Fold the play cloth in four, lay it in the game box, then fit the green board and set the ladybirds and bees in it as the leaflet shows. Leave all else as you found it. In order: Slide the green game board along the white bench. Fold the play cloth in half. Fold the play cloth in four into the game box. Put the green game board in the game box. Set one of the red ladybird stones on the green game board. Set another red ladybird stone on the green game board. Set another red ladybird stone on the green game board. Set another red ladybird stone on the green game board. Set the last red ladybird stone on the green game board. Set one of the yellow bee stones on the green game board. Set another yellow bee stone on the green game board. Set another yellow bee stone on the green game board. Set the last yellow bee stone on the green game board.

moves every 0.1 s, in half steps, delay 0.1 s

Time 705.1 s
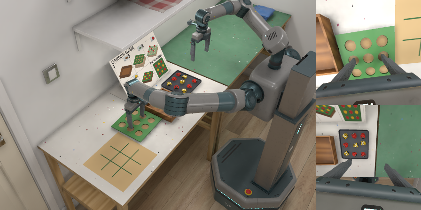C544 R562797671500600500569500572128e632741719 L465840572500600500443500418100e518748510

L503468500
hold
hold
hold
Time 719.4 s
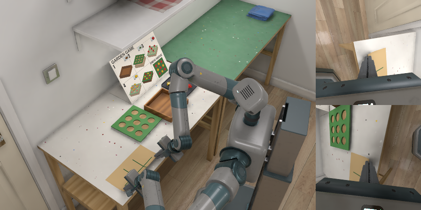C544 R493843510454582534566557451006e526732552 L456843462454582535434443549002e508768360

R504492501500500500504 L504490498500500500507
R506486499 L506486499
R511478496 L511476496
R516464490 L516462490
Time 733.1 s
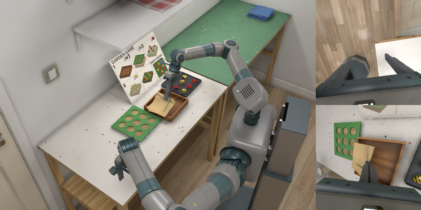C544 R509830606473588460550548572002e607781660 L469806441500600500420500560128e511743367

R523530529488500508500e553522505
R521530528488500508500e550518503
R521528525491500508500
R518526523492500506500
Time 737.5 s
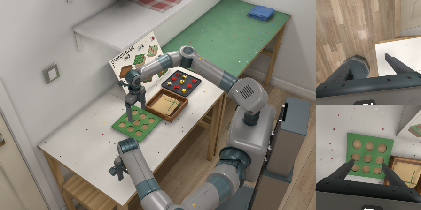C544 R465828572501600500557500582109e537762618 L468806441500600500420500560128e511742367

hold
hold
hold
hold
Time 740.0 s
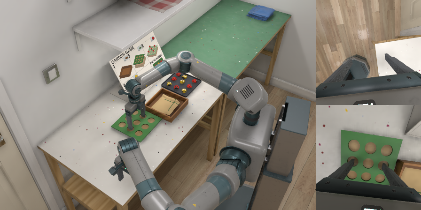C544 R465844572500600500557500582109e536770619 L469806441500600500420500560128e511742367

hold
hold
hold
hold
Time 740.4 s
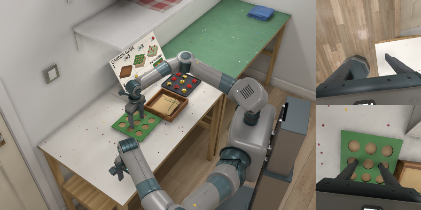C544 R465844572500600500557500582083e536770619 L469806441500600500420500560128e511742367

hold
R502498501
R502482501
R502462501
R503442500
R503436500
R503450500
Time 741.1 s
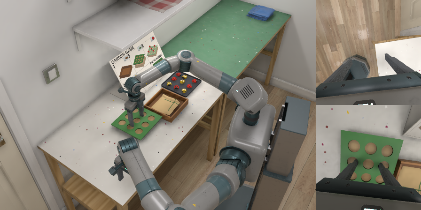C544 R465837572500600500557500582082e536767619 L469806441500600500420500560128e511742367

hold
hold
hold
hold
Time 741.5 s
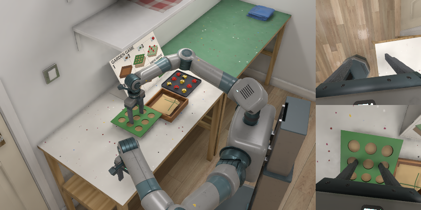C544 R465834572500600500557499582082e536765618 L469806441500600500420500560128e511742367

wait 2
R510480513
R522462526
R548448548502500501500e546468541
R576448568e568468562
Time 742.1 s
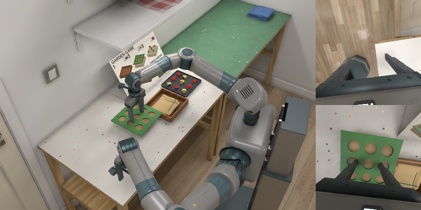C544 R467830575500600500557500582082e540762622 L468806441500600500420500560128e511742367

R600458583503500500500e587476577
R612472591503500500500e600484583
R618484590503500500500
R619492589503500500500
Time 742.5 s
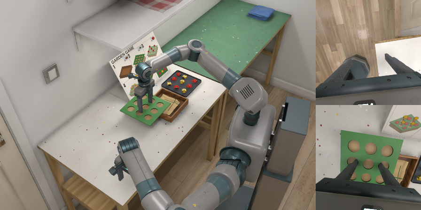C544 R480824587499600502557499582082e552759633 L469806441500600500420500560128e511742367

R619496586504500498500
R612500581
R592502564
R568500546501500498500
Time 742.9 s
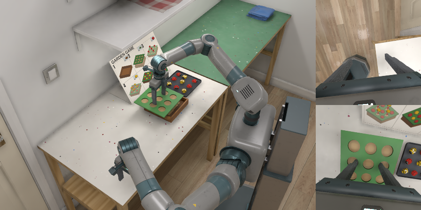C544 R502824603499600504557497582082e576761648 L469806441500600500420500560128e511743367

R539500525
R518498513
hold
hold
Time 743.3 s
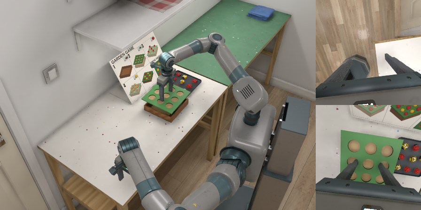C544 R508824608499600505557497582082e581762651 L469806441500600500420500560128e511743367

hold
hold
hold
R495496522500502500500e504498501
R489496548e512500505
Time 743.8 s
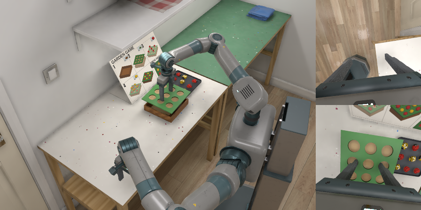C544 R508824609499600505557496582082e581762651 L469806441500600500420500560128e511743367

R479496584500504500500e515506507
R473498608502506501500e514512509
R474498603e508514506
R480498580502504501500e503508503
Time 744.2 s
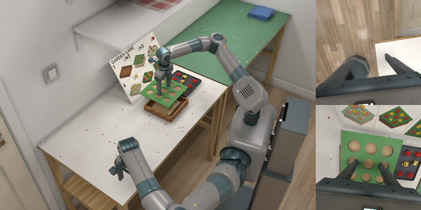C544 R504824625500600504559497581082e583763652 L469806441500600500420500560128e511742367

R488496545
hold
hold
hold
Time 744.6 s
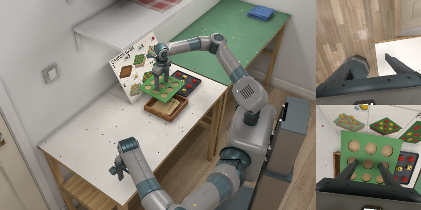C544 R502824630499600505560496580082e584763652 L469806441500600500420500560128e511743367

R503496500
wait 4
R501496498
hold
hold
R508494475
R515492450500498500500
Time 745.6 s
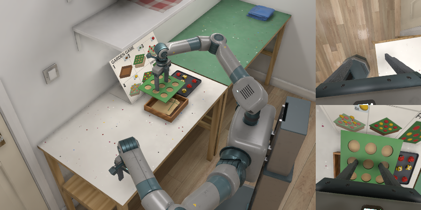C544 R502824630499600505560496580082e584763652 L469806441500600500420500560128e511743367

R525492414500496500500
R532492393500496500500
R532498399500496500500
R527502421498496499500
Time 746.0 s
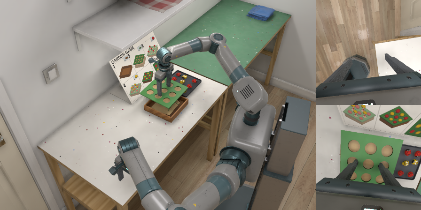C544 R507823614499600506558496581082e582762651 L469806441500600500420500560128e511743367

R517502454
R509500479
hold
hold
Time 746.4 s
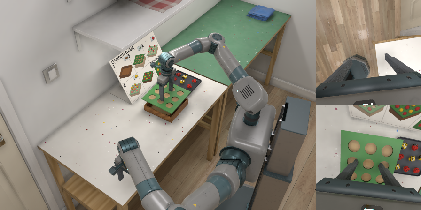C544 R509824608500600505557496582082e581762650 L469806441500600500420500560128e511743367

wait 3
R501514498e497502500
R501528498e499506502
R503538500
R503534500
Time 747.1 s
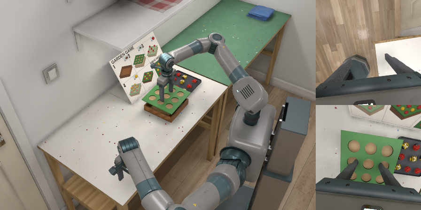C544 R509827608500600505557496582082e581762651 L469806441500600500420500560128e511743367

R503526497
R502518494
R502508491
R503502490
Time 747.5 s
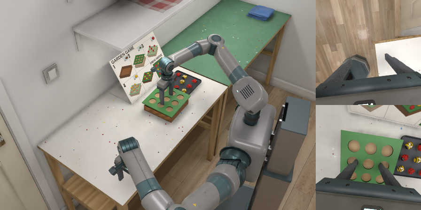C544 R509832608500600505557496582082e580764651 L469806441500600500420500560128e511743367

R503498487
R504498485
R503500490497500500500
R505502494494500501500
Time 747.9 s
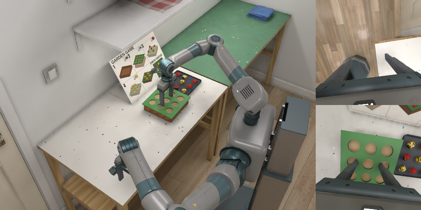C544 R509832606500600505557496582082e579764651 L469806441500600500420500560128e511743367

R503506500493500499500
R503508500493500499500
R502508501
R503510500497500500500
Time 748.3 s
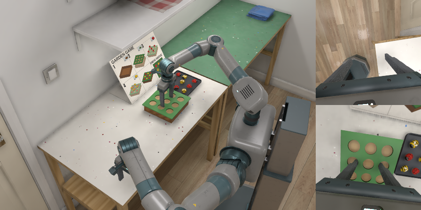C544 R509834605500600501557499582082e580766651 L469806441500600500420500560128e511743367

hold
hold
hold
hold
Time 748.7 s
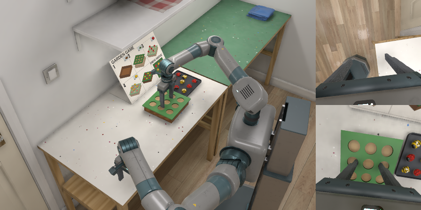C544 R509835605500600500557500582082e581767652 L469806441500600500420500560128e511743367

hold
R503498500500502500517
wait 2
R500496500
R500482500
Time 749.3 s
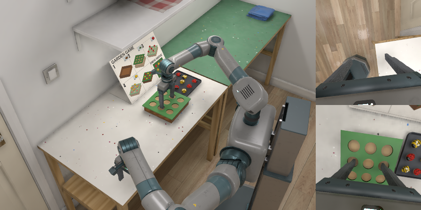C544 R509835605500600501558500582099e580767652 L469806441500600500420500560128e511743367

R503464503500500500490
R512450523500510500500
R523446548500524500476
R540456583500542500500e569490521
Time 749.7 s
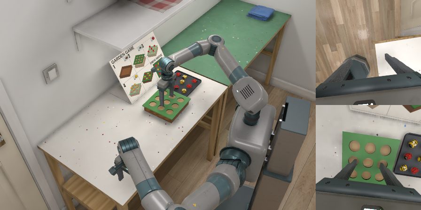C544 R510829607500600501560500580075e583764652 L469806441500600500420500560128e511743367

R557472607500556500479e592500527
R567490623500564500500e603512529
R568502627500568500496e599522525
R560518628500566500500e586526519
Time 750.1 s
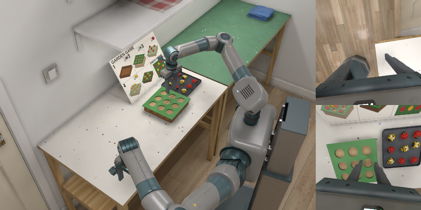C544 R519825625500600500583500556040e600765657 L469806441500600500420500560128e511743367

R548530621500564500500e567528514
R530532598500552500500e545524509
R518528569501538498500
R508518538
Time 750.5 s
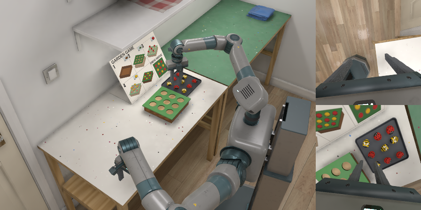C544 R526830645500600499597500524041e610770659 L469806441500600500420500560128e511743367

R504508517503508500500
hold
R503498500
hold
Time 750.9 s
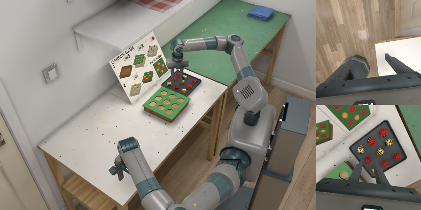C544 R526832649500600500598500518041e611770659 L469806441500600500420500560128e511743367

hold
hold
R501514498
R500532497
R503548497
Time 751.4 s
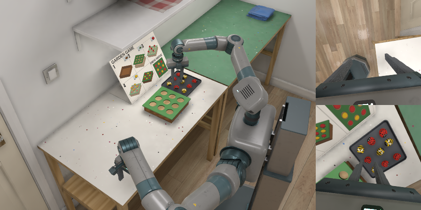C544 R526833648500600500598500518041e611771659 L469806441500600500420500560128e511743367

R501554498
R503548500
R501536498
R501520498
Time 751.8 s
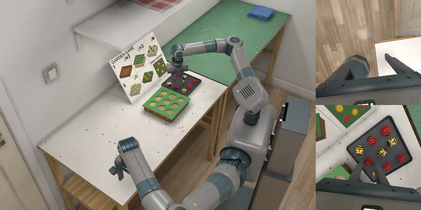C544 R526842648500600500598500518041e611774660 L469806441500600500420500560128e511743367

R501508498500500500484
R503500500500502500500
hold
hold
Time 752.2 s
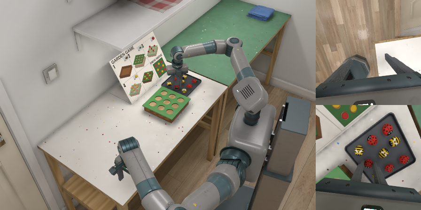C544 R526844648500600500599499517031e611775660 L469806441500600500420500560128e511743367

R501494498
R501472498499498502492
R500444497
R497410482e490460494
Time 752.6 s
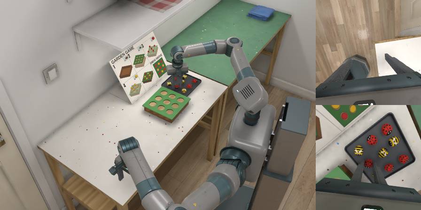C544 R526841648500600500598500517031e611774660 L469806441500600500420500560128e511743367

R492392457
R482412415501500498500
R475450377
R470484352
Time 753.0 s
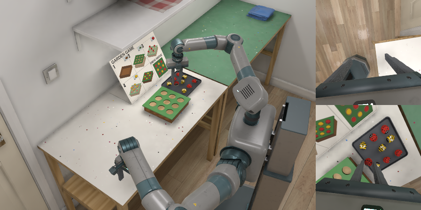C544 R525827642499600500598501518026e608768659 L469806441500600500420500560128e511743367

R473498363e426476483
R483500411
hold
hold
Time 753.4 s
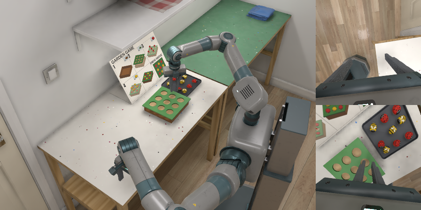C544 R520825619500600501598499518023e596763656 L468806441500600500420500560128e511743367

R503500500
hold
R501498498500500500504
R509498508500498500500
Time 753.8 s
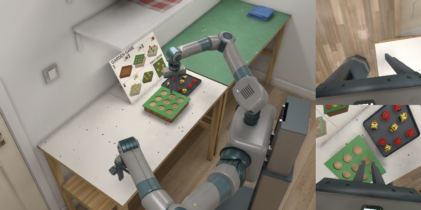C544 R520825619500600500598500518023e596763656 L469806441500600500420500560128e511743367

R522500524500494500512
R543504549500490500500
R565506572500484500520
R579508589500480500500
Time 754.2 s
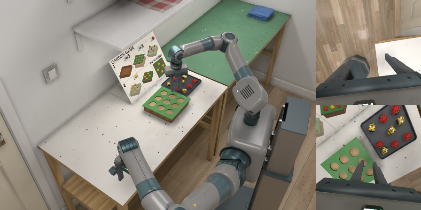C544 R524826624501600500598499522043e600765657 L469806441500600500420500560128e511743367

R587512599499478502500
R589518600500482500500e607536509
R584524596500488500500e600530502
R571524580
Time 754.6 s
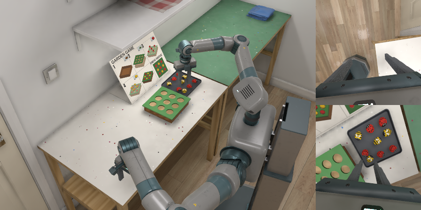C544 R539828641500600499594500533043e619771660 L469806441500600500420500560128e511743367

R554520560
R535514537
R517506517
hold
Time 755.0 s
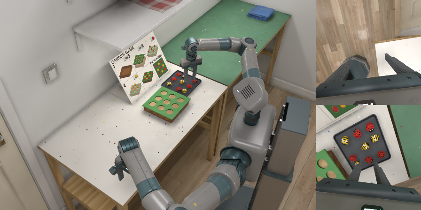C544 R547832651500600499594500534043e631776660 L469806441500600500420500560128e511743367

hold
hold
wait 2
R501514498
R500532500
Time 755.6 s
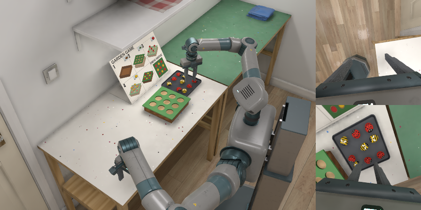C544 R547832651500600500594500534043e631776660 L469806441500600500420500560128e510743367

R500548500
R500552500
R501546498
R501536498
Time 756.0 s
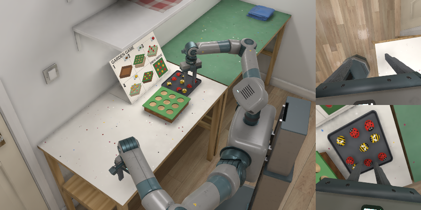C544 R547841651500600500594500534043e632778660 L469806442500600500420500560128e511743367

R501520498
R501508498502500501482
hold
hold
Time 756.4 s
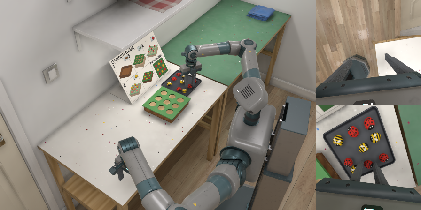C544 R547844651500600500594500534035e632779660 L469806441500600500420500560128e511743367

hold
R501494498
R503474500
R500448497
R493414486
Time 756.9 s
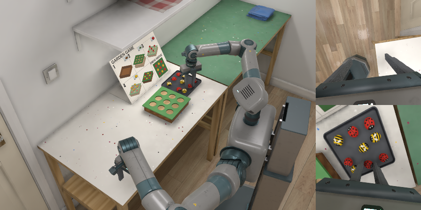C544 R547842651500600500594500534035e632778660 L469806442500600500420500560128e511743367

R484394466
R464412431e445456501
R448448397e422456500
R436480374e399456496
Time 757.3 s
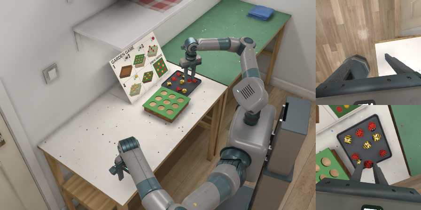C544 R543826644499600501594500534035e624772660 L469806441500600500420500560128e510743367

R431494364e391460493
R429498360e385462488
R431500361497500500500e375464479
R429500360e370466472
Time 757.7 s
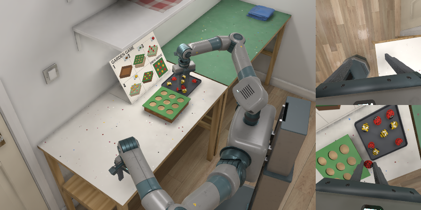C544 R532825621500600501594499534035e604765658 L469806441500600500420500560128e510743367

R428500362e369464464
R431502364
R434502372
R446500396
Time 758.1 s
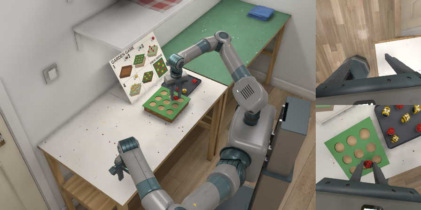C544 R519826597501600501594499534035e581759650 L469806441500600500420500560128e511743367

R462500424
R479498456
R493498481
hold
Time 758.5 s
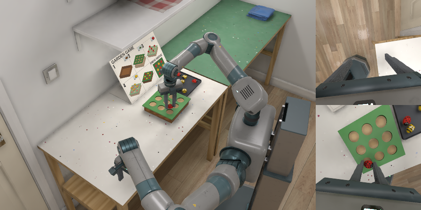C544 R513826585500600500594499534035e572757645 L469806441500600500420500560128e511743367

hold
hold
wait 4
R503500503
hold
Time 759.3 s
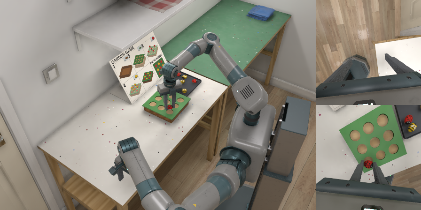C544 R513826584500600500594500534035e572758645 L469806441500600500420500560128e511743367

hold
hold
R502516501
R502534501e496512502
R503544503
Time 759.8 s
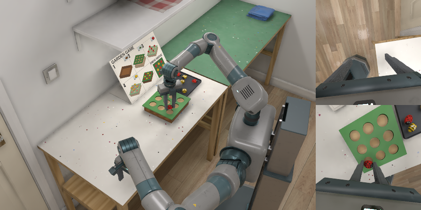C544 R513827585500600500594500534035e572759646 L469806441500600500420500560128e511743367

R502540501
R503524500
R503510500500500500510
R503502500500500500509
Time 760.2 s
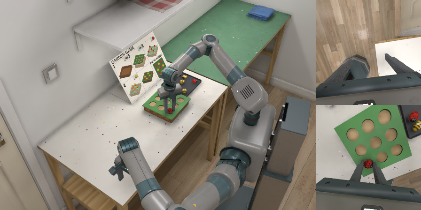C544 R513834585500600500594500534035e571761646 L469806441500600500420500560128e511743367

R503496500
R502474501
R504452508
R507448548
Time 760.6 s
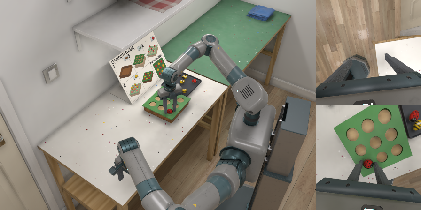C544 R513832585501600500594499534044e572760646 L469806441500600500420500560128e511743367

R516462594
R519482633e592516543
R521494653e598522542
R523500660
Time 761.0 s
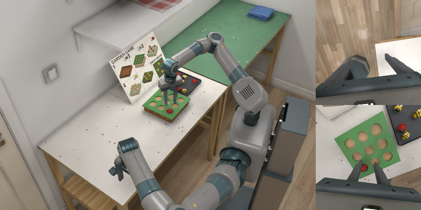C544 R515826601500600500594500534044e585761652 L469806441500600500420500560128e511743367

R523504660
R523504660
R522504661502500501500e566524518
R522504661e554520514
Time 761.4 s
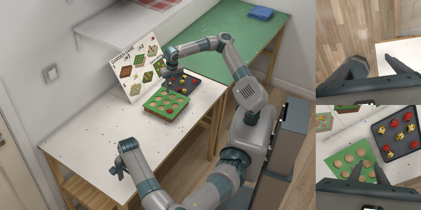C544 R518827628500600499594500534044e599766657 L469806441500600500420500560128e511743367

R522506659e542514509
R521514656
R520522647
R517524621
